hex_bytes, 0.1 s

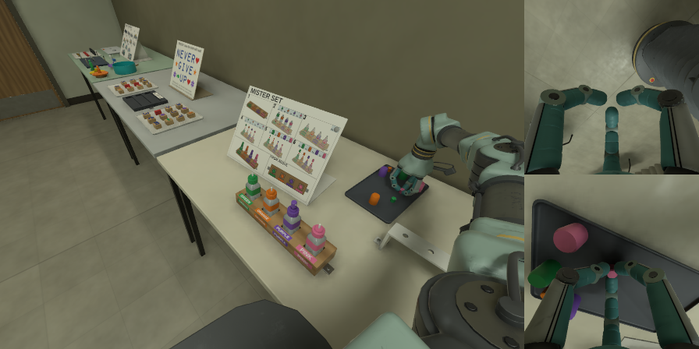R 492 550 581, 3 100 3, -85 4 -52, 9, tips 0 -11 146, 11 6 146, -12 6 146. L -440 366 85, 0 100 0, 94 1 35, 15, tips 0 16 132, 14 -8 132, -14 -8 132. Base. Camera 573, 0 64 77, 100 0 0

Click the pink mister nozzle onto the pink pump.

80686C79E800800800FFF8008008007F3800800800800800800800800800800800E3C800800800800800800800800800800800800
